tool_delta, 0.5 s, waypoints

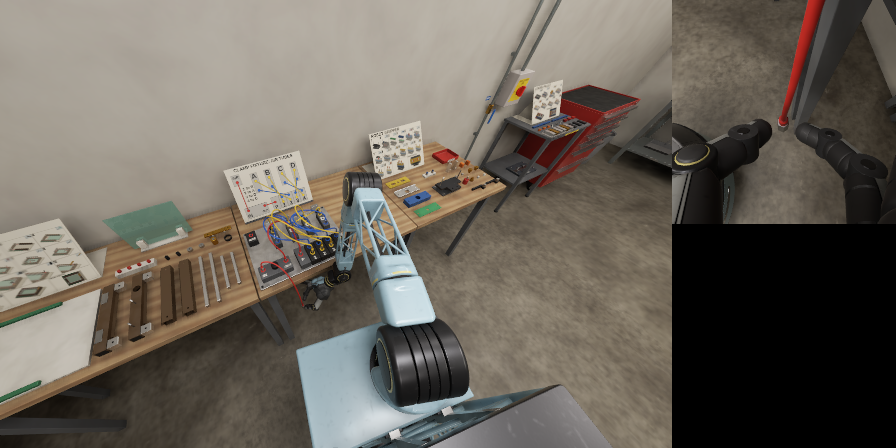R -151 1157 479, -65 73 -24, -31 3 95, 23, tips 0 -25 176, 30 122 159, 0 22 178, -30 125 157. Base. Head -17 49. Camera 1835, 0 75 66, 100 0 0

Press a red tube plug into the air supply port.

R500501525502499498500t500500500i500504497r500500500 B500500500 E501500
